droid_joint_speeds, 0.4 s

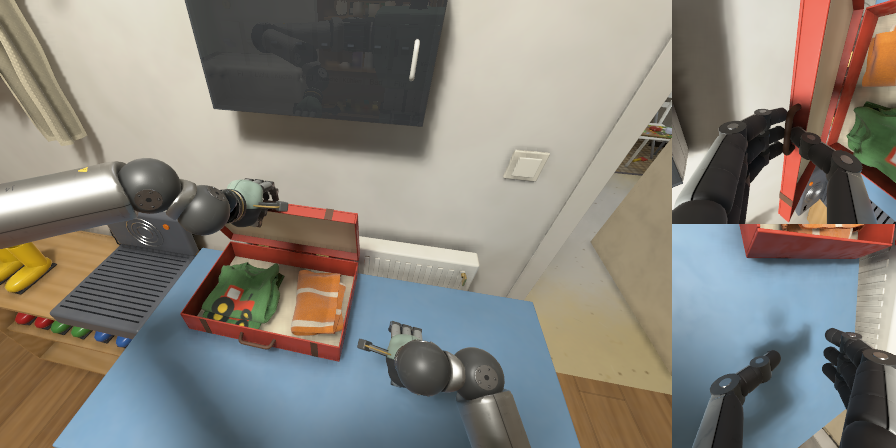R joints 3 4 -21 117 -72 -92 97, 464 -51 111, 47 6 -88, 88 -7 46, 49, tips 0 -13 145, 23 54 147, 0 54 147, -23 54 147. L joints 93 68 -95 123 -45 -45 127, 643 294 361, 85 0 -53, -53 0 -85, 4, tips 0 16 144, 23 -5 146, 0 -6 146, -23 -6 146. Torso joints 758. Base. Head 12 41. Camera 136 20 773, 74 15 -66, 21 -98 0

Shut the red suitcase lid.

[0.00, 0.01, -0.01, 0.00, 0.00, 0.00, 0.01, 0.61, 0.000, 0.000, 0.000, 0.000, 0.000, 0.000, 0.000, 0.000, 0.000, 0.000, 0.000, 0.000, 0.07, 0.04, -0.13, 0.07, 0.08, -0.04, 0.00, 1.00, 0.000, 0.000, 0.000, 0.000, 0.000, 0.000, 0.000, 0.000, 0.000, 0.000, 0.000, 0.000, 0.001, 0.000, 0.000, 0.000, 0.00, 0.00]
